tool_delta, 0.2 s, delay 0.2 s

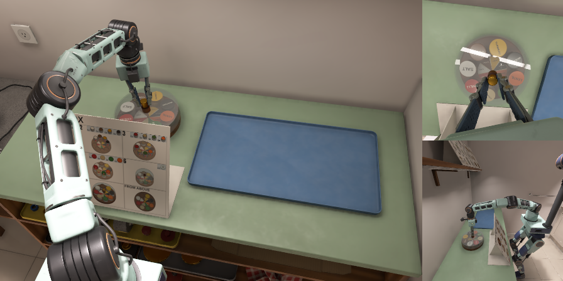R -289 923 912, 1 100 1, 99 -1 14, 25. Base. Camera 1043, -4 79 61, 100 6 0

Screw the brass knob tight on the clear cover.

R500499500500500501514 B500500500
